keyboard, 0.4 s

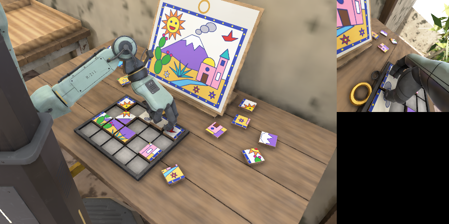R -28 638 653, 0 100 0, 76 0 -65, 51, tips 20 20 149, 31 90 150, 8 90 150, -13 52 68. Base. Camera 674, 0 68 73, 100 0 0

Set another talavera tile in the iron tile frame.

> a2 r13 w3 z8 thumb 0 -4 0 index 0 5 0 middle 0 5 0 ring 0 -2 6
